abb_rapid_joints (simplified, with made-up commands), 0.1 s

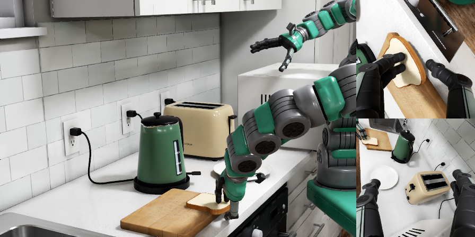R joints 100 -5 13 28 36 34 -40, 239 -430 373, 86 22 -46, 44 -78 44, 126, tips 0 -75 146, 12 74 147, -12 74 147. L joints -13 6 30 25 -24 19 -85, 550 102 34, 2 -60 -80, -3 80 -60, 36, tips 0 27 145, 12 -26 146, -12 -26 146. Camera 904 1374 559, -17 -96 -21, -98 18 -3
T_ROB_R: MoveAbsJ [100.2,-5.3,13.0,27.9,35.9,33.9,-40.4], v10, fine, tool0;
T_ROB_R: g_MoveTo 126.1;
T_ROB_R: Set_thumb [0.0,-74.9,145.6];
T_ROB_R: Set_index [11.5,73.6,146.7];
T_ROB_R: Set_middle [-11.5,73.6,146.7];
T_ROB_L: MoveAbsJ [-13.5,5.9,30.4,24.7,-23.7,19.5,-84.6], v10, fine, tool0;
T_ROB_L: g_MoveTo 36.0;
T_ROB_L: Set_thumb [0.0,27.0,145.3];
T_ROB_L: Set_index [11.5,-26.4,146.2];
T_ROB_L: Set_middle [-11.5,-25.7,146.2];

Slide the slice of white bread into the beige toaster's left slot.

T_ROB_L: MoveAbsJ [-10.3,6.8,32.5,24.9,-16.6,19.4,-93.8], v150, fine, tool0;
T_ROB_L: Set_thumb [0.0,27.5,145.2];
T_ROB_L: Set_index [11.5,-26.4,146.1];
T_ROB_L: Set_middle [-11.5,-26.4,146.1];
